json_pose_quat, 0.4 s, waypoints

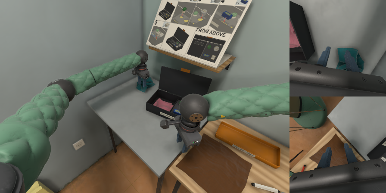R 481 -4 172, 0 0 -100, 82 58 0, 37. L 927 344 105, 0 -1 -100, 46 89 -1, 42. Base. Head 20 39. Camera 146 32 675, 72 27 -64, 35 -94 0
{"right": {"position": [0.481, -0.004, 0.172], "rotation": [0.001, -0.461, -0.887, -0.001], "gripper": 0.037}, "left": {"position": [0.927, 0.344, 0.105], "rotation": [0.001, -0.239, -0.971, 0.003], "gripper": 0.042}, "base": [0.000, 0.000, 0.000], "head": [0.355, 0.679]}

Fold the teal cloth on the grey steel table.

{"left": {"position": [0.968, 0.363, 0.101], "rotation": [-0.003, -0.265, -0.964, 0.002]}, "head": [0.356, 0.676]}
